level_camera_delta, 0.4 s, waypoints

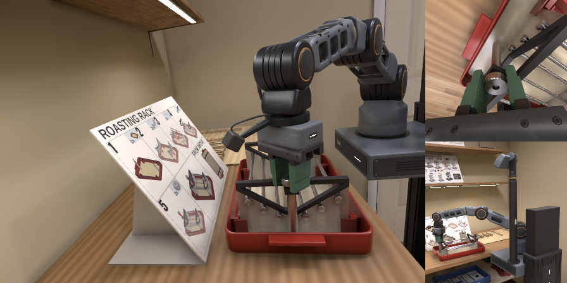R 107 203 401, 0 100 0, -53 0 85, 29. Base. Camera 332, -4 28 96, 99 14 0

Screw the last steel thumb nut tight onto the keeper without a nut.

R499500500500606500472 B500500500
